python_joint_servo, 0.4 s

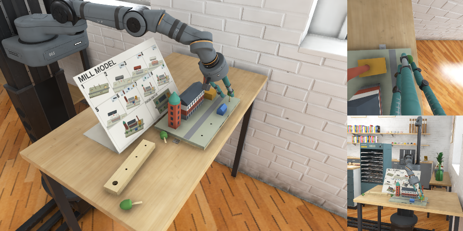R joints -29 15 85 26 -133 -59 61, 773 341 72, 24 47 -85, 67 55 50, 33. Torso joints 827. Base. Camera 1066 -548 650, -43 67 -61, 84 54 0
arm.servo_j([-0.508, 0.265, 1.486, 0.455, -2.320, -1.037, 1.069])
arm.gripper.move(0.033)
torso.move(0.827)
base.move(0.000, 0.000, 0.000)

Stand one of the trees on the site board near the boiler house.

arm.servo_j([-0.486, 0.236, 1.498, 0.435, -2.324, -1.041, 1.082])
arm.gripper.move(0.024)
